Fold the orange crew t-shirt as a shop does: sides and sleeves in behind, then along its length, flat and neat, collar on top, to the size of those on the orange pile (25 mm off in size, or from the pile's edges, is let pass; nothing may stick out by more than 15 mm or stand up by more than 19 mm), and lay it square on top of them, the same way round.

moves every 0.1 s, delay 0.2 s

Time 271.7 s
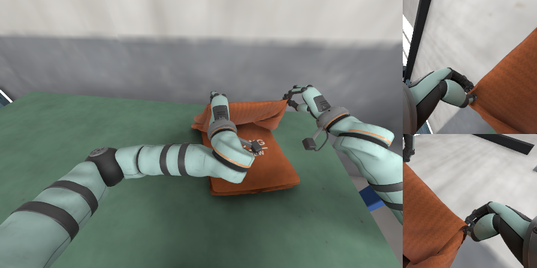C545 R564567348475554580483416552000t512537602i519545604m503544603e615595243 L509567341489553584507585447003t511466603i518451605m504449605e442579298 E504532

R501516483 L501515483499500500500e505517492
R501516483 L501516483e504516492
R501515484499500500500 L501515483499499500500e504515491
R501514484 L501515484
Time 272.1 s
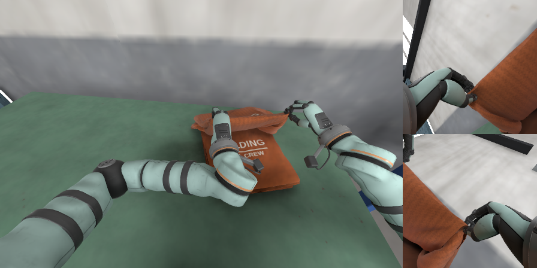C545 R565575340475555580483416552000t512537602i519545604m503544603e615600234 L510575334489555583507584446003t511466603i518451605m504449605e444587294 E504532

R501514484499499499500 L501515484
R501515484499499499500 L501515484499500500500
R501515484 L501516484
R501515484499500500500 L501516484499500499500e503518487
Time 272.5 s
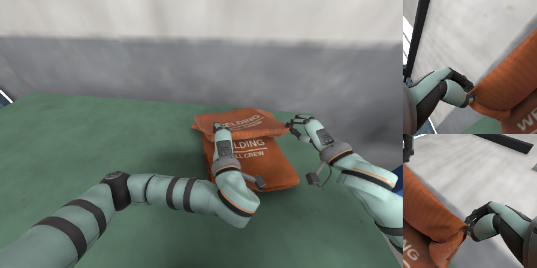C545 R566582334475556579483417553000t512537602i519545604m503544603e615602226 L511582327489556582507583445003t511466603i518451605m504449605e446594290 E504532

R501515485 L502515485e503517487
R501515485499500499500 L501515485499500500500
R501514485499500499500 L501514486
R501513486498500500500 L501513486499500500500
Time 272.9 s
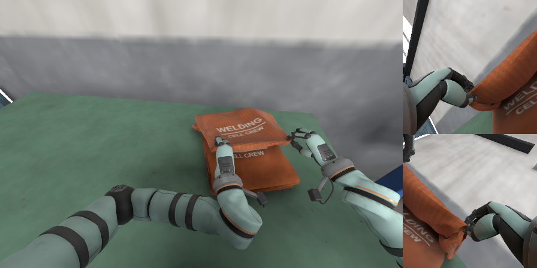C545 R567590327475557578483418554000t512537602i519545604m503544603e614605217 L512590321489557581508582444003t511466603i518451605m504449605e447601284 E504532

R500512488 L501512487
R500510489 L500510489499500499500
R500509489499500499500 L500509490
R501508489 L500508489499500500500
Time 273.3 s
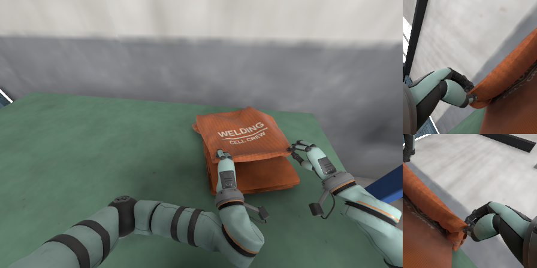C545 R567596322475559577482419556000t512537602i519545604m503544603e612606210 L513596315489558581508581443003t511466603i518451605m504449605e447606279 E504532

R499498499 L499498499500500500500
hold
L498498499
hold
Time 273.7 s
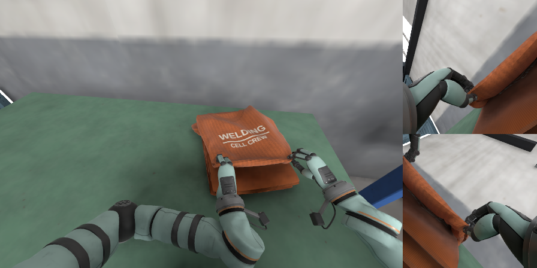C545 R568598320476559577482420557000t512537602i519545604m503544603e612606209 L513597314489558581508582443003t511466603i518451605m504449605e447606279 E504532

hold
hold
L498495499
L498491499
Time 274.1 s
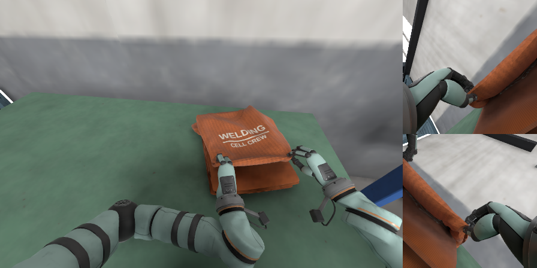C545 R568598321476560577482420557000t512537602i519545604m503544603e612605209 L513597314489558581508582443003t511466603i518451605m504449605e447606279 E504532

L499490499
L501493500
hold
hold
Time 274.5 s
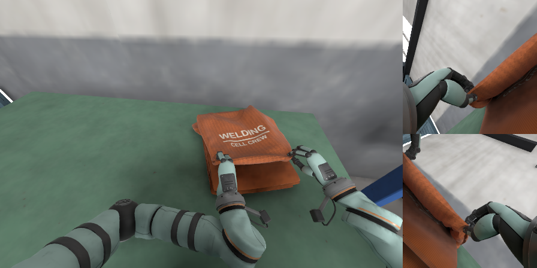C545 R568598320476560577482420557000t512537602i519545604m503544603e613605209 L513594314489558581508581442003t511466603i518451605m504449605e448606279 E504532

R498498498 L498498498
hold
hold
hold
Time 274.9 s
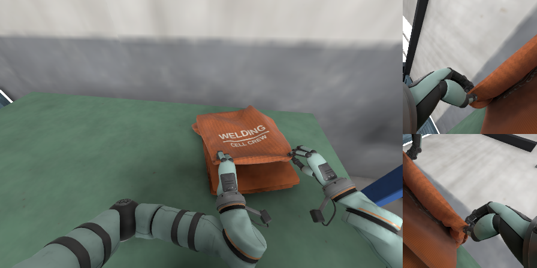C545 R568598320476560577482420557000t512537602i519545604m503544603e613605209 L513594314489558581508581443003t511466603i518451605m504449605e448606279 E504532

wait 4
Le500493507
Le500489511
Le500489510
hold
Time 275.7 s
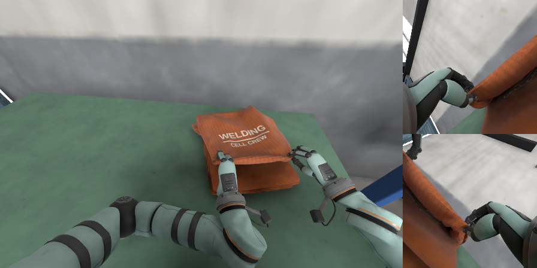C545 R568598320476560577482420557000t512537602i519545604m503544603e613605209 L513594314489558581508582443003t511466603i518451605m504449605e448603282 E504532

hold
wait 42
R499499499 L499499499
Re497498499 L499500499e499493501
R499499499e495494498 Le497487499
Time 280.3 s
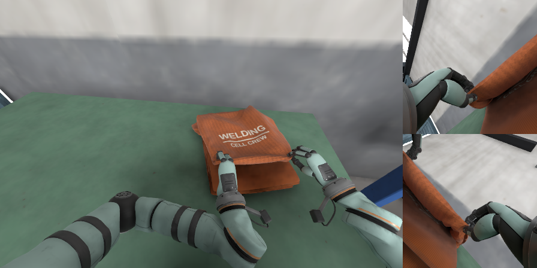C545 R568598320476560577482420557000t512537602i519545604m503544603e613605209 L513594314489558581508581443003t511466603i518451605m504449605e448602283 E504532

R499499499e494490497 L499499499e496482496
Re494487496 Le496480495
Re494485496 Le496477494
Re493485497 Le497477494
